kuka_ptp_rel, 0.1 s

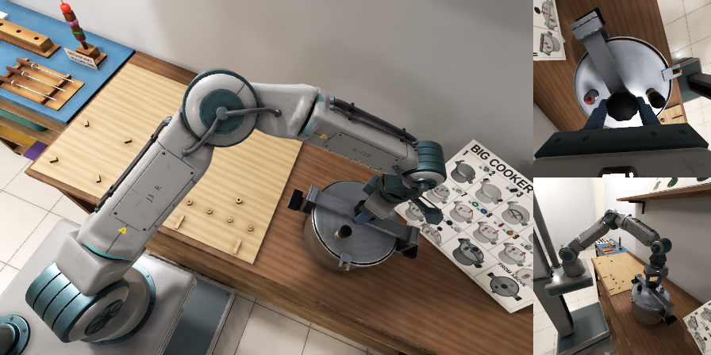R joints 17 51 -57 80 44 72 32, 447 -447 995, 0 0 -100, -94 34 0, 52. Torso joints 531. Base. Camera 100 -247 1626, 46 7 -88, 36 -93 11

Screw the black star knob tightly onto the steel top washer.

PTP_REL {A1 -1.10, A2 1.54, A3 -2.74, A4 0.16, A5 2.48, A6 1.16, A7 10.68}
GRIP(42.2)
SET_torso({t1 1.1})
